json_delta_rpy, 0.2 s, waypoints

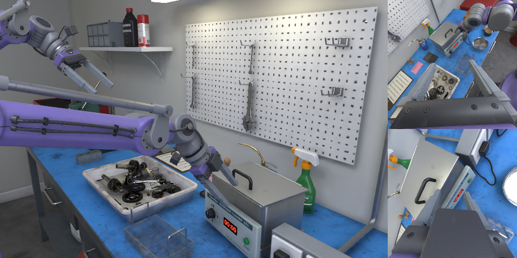R 542 -168 196, 56 -19 -80, -81 -31 -49, 56. L 341 165 463, 50 -57 -65, -80 -59 -9, 80. Camera 21 -678 580, 59 76 -27, 78 -62 -1

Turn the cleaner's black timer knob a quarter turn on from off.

{"right": {"position": {"x": -6.3, "y": 28.6, "z": -14.5}, "rotation": {"roll": -10.5, "pitch": 10.1, "yaw": 7.1}}, "left": {"position": {"x": 0.4, "y": 0.2, "z": -0.2}}}
